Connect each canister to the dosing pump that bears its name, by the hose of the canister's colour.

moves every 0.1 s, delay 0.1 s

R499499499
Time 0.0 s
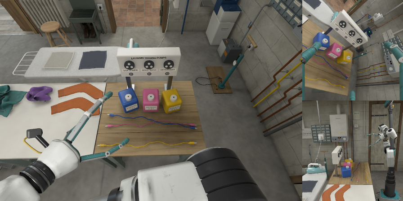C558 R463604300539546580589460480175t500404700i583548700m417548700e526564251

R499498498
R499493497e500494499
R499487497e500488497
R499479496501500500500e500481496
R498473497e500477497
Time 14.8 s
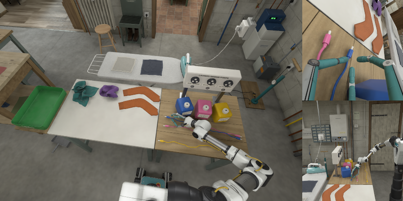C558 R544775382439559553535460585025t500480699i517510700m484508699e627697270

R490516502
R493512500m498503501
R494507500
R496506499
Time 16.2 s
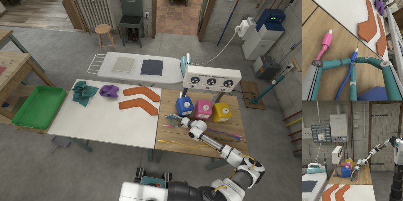C557 R541780384439558553535459584012t500489699i511506700m489508700e625700272

Ri499500500m504496500
Rm505495499
Rm505495499
Rm506495499
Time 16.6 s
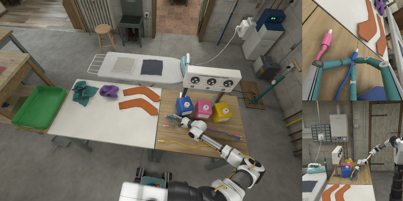C557 R541780384439558553535459584010t500489699i510507700m491507700e625700272

hold
Rm506495499
Rt500501500i496497498m504496498
Rt500505498i491494496m510493495
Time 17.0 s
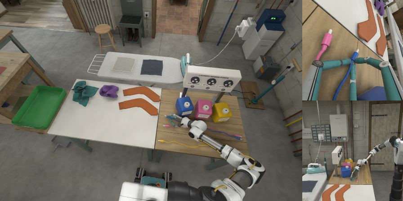C557 R541780384439558553535459584009t500489699i510506700m492506701e625700272

hold
R500500496
R500495494
R501487491
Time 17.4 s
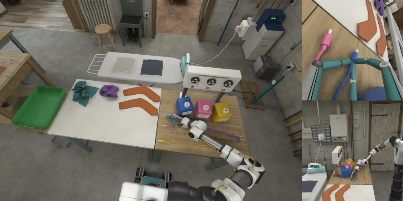C557 R541780384439558553535459584007t500490698i509506699m494505700e625700271

R502479488
R502473486t500504499i496497499m506495497
R502471486
R501475488
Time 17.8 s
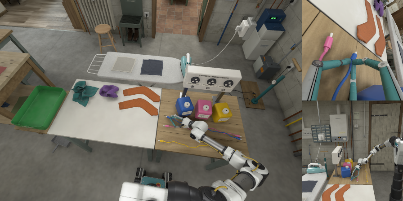C558 R542775380439559553535459585003t500489699i504502698m494505700e628697266

R501481491
R499488494
hold
hold
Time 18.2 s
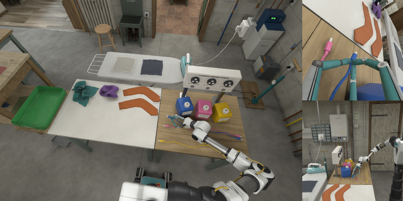C558 R542769378439559553535459585003t500489699i504502698m494505700e630696264

hold
hold
R494502499500497500500
R490505499500493500500
R482511500500488500500
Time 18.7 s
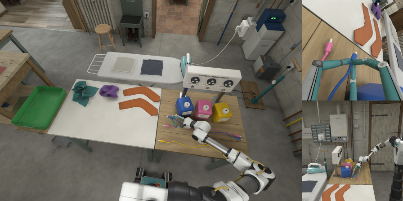C558 R542770378438559552534460585003t500489699i504502698m494505700e630695266

R476514501500483499500e492486537
R473517501500482499500e487494537
R473517501500483500500e484502532
R478517500500488500500
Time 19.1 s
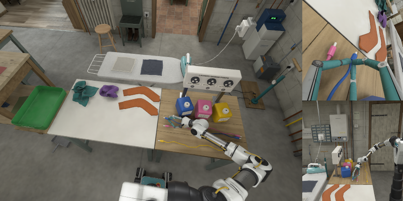C558 R535774377431559542519459589003t500489699i504502698m494505700e626692276

R484516500500492500500
R489513499
R493510499
R496506499t500501500i502501501m502497499
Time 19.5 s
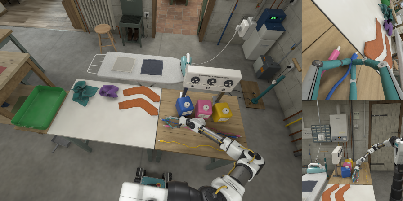C558 R530779377427559535511459591003t500489699i504502698m494505700e623695280

Rt500495500i508505501m494501499
Rt500492501i512507502m490504500
Rt500491501i513507502m489504500
Rt500490502i509505502m492503501
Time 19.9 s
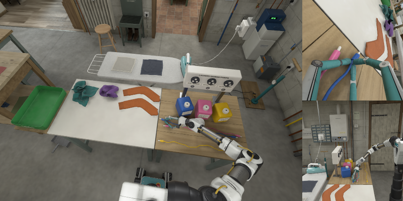C558 R530780378427559535511459591015t500487698i513508699m488508699e622695281

Rt500490502i503501501m493502501
Rt500490502m494502501
Rt500490502i499499500m494502501
Rt500490502m494501501
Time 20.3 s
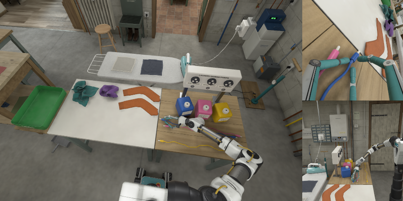C557 R530780378427559535511459591024t500484698i518510700m485510699e622695281

Rt500490502
Rt500489502
Rm495500501
hold
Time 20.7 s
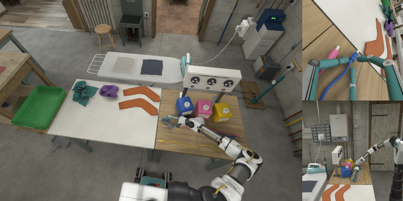C557 R530779378427559535511459591025t500482698i517509700m484510699e623695281

Rt500489503m495500501
hold
R497506496
R495507495t500489503
R494507495t500500502i495497500m502498501
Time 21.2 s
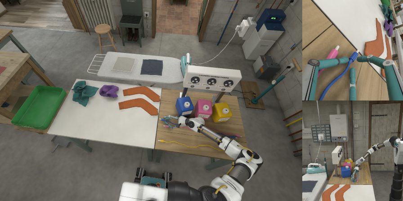C557 R530779378427559535511459591025t500482699i517509700m483510699e622695281

Rt500502501m503498501
Rt500503501i495497500m503497500
Rt500503501i495497500m504496500
Rt500502501i495497500m503496500
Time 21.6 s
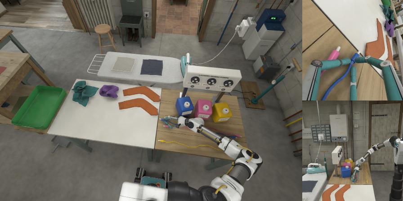C557 R529780378427559535511459591013t500490699i512506700m489509699e622695281

Rt500497501i499500499m503496500
Rt500496501m503496500
Rm503496500
Rt500499500i497498499m501498499
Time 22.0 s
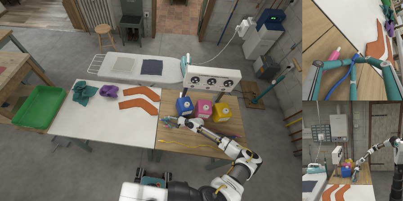C557 R528780378427559535511459591010t500491698i512507700m492507700e622696281

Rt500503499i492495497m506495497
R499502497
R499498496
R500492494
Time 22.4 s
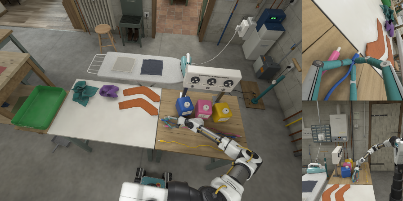C558 R529780377427559535511460591008t500491698i511506699m492507699e622695281

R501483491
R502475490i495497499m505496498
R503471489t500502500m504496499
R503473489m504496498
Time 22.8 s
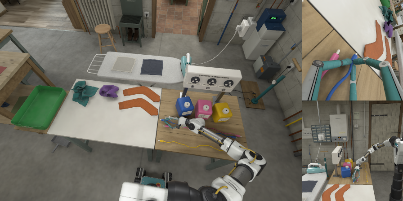C558 R529775374427559535511459591005t500490699i506503698m492506699e626692278

R502478491
R500485494t500504499m505496498
R499491496
hold
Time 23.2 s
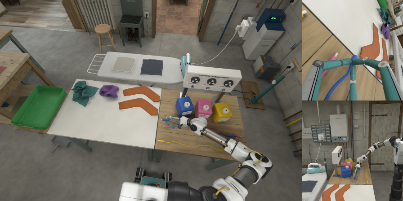C558 R530769372427559535511459591004t500490699i505503698m493506699e628689276

hold
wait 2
R499494498501499500500
R499488497502498499500
R499478494504495497500e507486497
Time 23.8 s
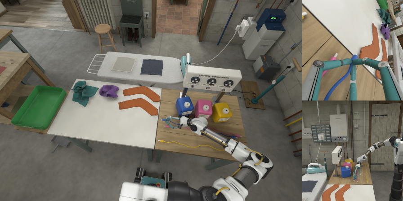C558 R530768372427559535510459591004t500490699i505503698m493506699e629689275

R499469492506491494500
R501460488508486491500
R502455484510481488500
R506453480511478485500
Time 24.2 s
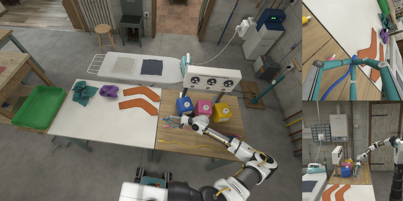C558 R531759370428561532498453588004t500490699i505503698m493506699e632682274

R510456475510476483500
R515459471510476482500
R518462468509477481500
R520465467509478481500
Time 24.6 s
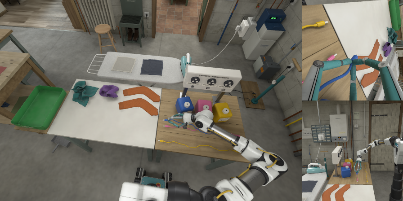C558 R535747361433571522468446578004t500490699i505503698m493506699e635674272

R521466467509478480500
R523466472509480479500
R525465478509481479500
R525466491510483477500
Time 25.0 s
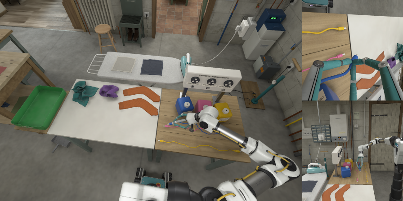C558 R543737352445582516441449562004t500490699i505503698m493506699e638666268

R525468505511484476500e499479509
R524471522511486474500
R522474536511487471500
R520476548510489469500
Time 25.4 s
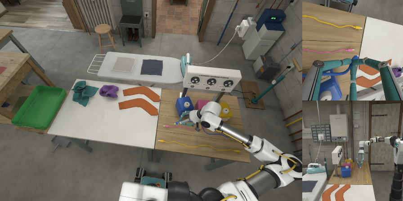C557 R552728354465592518420461545004t500490699i505503698m493506699e636661274

R518479555510490467500
R517481559509493467500
R517483560507495468500i499499500e465486554
R517490559505499471500t500505499i498499500m506495498e462488552
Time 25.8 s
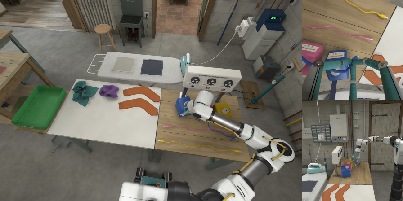C558 R561722371496597525406487533004t500490699i505503698m493506699e627657291

R516498557503502475500t500506498i497498499e462490547
R514508549501505482500e466499538
R512513541500507488500m507494497
R509515528499506493500
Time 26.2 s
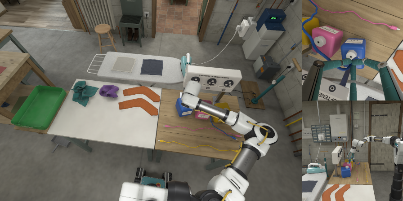C558 R568722389520594527407510535003t500490699i503502697m493506699e616655304

R506515517499505496500i499499500m506495498
R503510509t500505499m505495498
R501504503500502499500
hold
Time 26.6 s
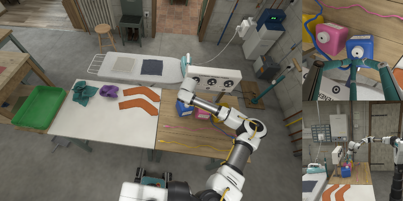C558 R571727394526594524409515539003t500490700i503502698m493506699e612657308

hold
hold
hold
R498501501497500496500
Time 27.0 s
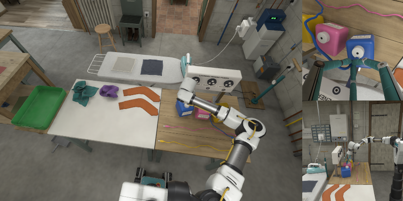C558 R571727395526593524410515540003t500490700i504502698m493506699e612657308

R497504502494500493500
R496506503492500490500
R496507503491500488500
R496506503490500488500
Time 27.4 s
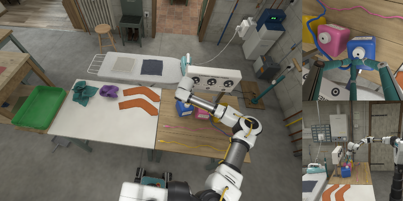C558 R571729395533593518411524539003t500490700i504502698m493506699e606657313

R495504503490500488500
R495502503493500491500
hold
hold
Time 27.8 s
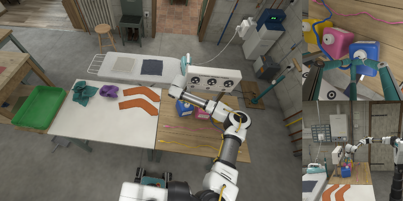C558 R571730396543590510414537536003t500490700i504502698m493506699e598657318

hold
R500499498
hold
hold
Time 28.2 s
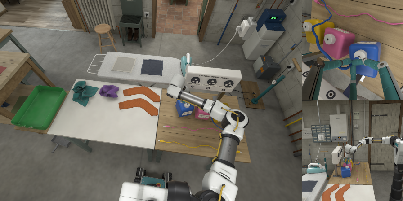C558 R571730396544589509415538535003t500490700i504502698m493506699e598657319

R500501499
R500503500
R501504501
R500503501
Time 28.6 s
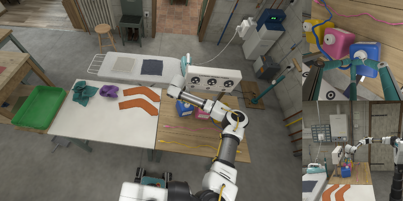C558 R571731396544589509415538536003t500490700i504502698m493506699e598657319

R499503501
R499503500
R499504500
R499504500
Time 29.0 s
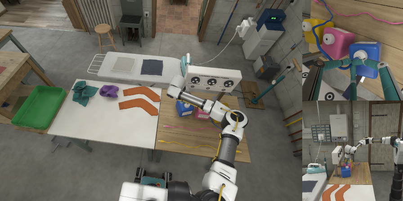C558 R572733396544589509415538535003t500490700i503502698m493506699e597658319

R498505499
R498506498
Rt500507498i498499500m507494498
Ri498499499m508494497
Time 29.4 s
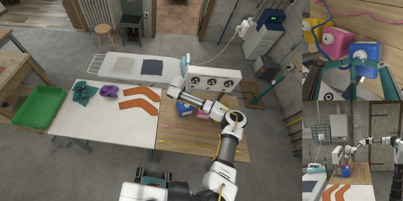C558 R571733397544589510415538536002t500490700i503501697m492505699e597659319

R499504498
Rt500508497
hold
hold
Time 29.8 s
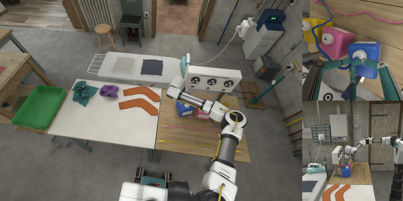C558 R571734397544589510415538536002t500490700i503501697m492505699e597659319

hold
R501501499498500505500
R502499498497500511500
R504499499496500515500
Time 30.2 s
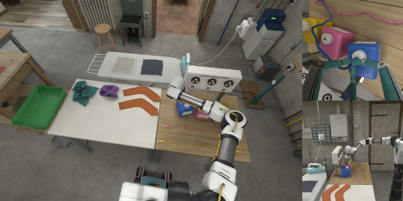C558 R571734397542590509414537535002t500490700i503501697m493505699e599659318

R505499499496500517500e518499488
R506500500496500517500e517500488
R505500500496500517500e514501491
R504504500497500512500e510502493
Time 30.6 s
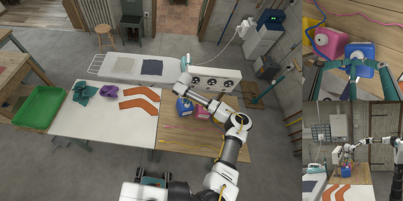C558 R572734397526596505409523534002t500490700i503501697m493505699e604659315

R502508499e506506495
R500511498499500503500e503506497
R500515498
R500518498
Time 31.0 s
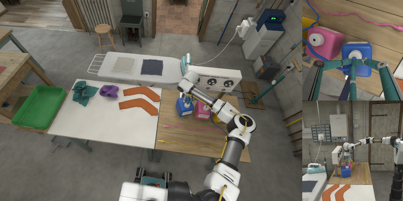C557 R572734397518598504407515534002t500491699i503501697m493506699e605659315

R500520498
R501522497
R502524497
hold
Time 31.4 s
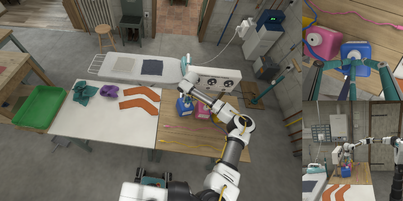C557 R572736398518598505407515534002t500490699i501500694m491506699e606660316

hold
hold
hold
hold
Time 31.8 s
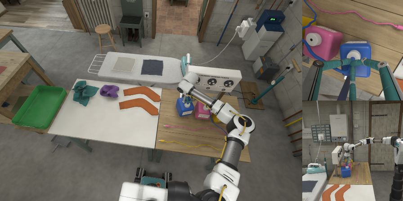C557 R573736399518598506407515534002t500490699i501499694m491506699e606660316

R504521497
R505521495
R506521495
hold
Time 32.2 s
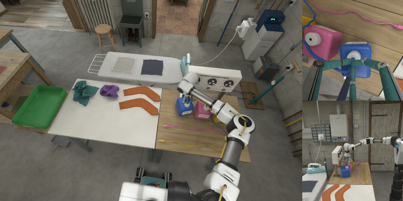C557 R572737398517598506407514534002t500491699i501501694m490508699e607660315

R507518495
hold
hold
hold
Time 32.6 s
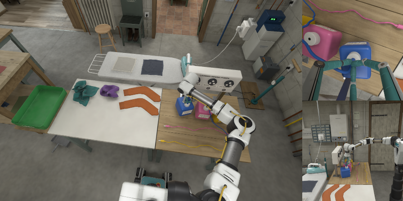C557 R573737398517598506407514534002t500492699i500501694m489508699e608661315

hold
hold
R503509497
R501501501
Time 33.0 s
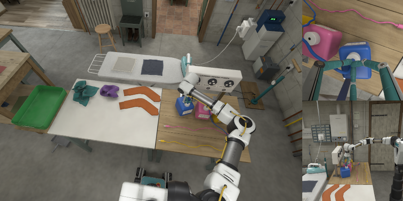C557 R573737398517598506407514534003t500493699i498501694m488509700e607661315

R500497502
R501495501
R501494498i501499502
R501493498
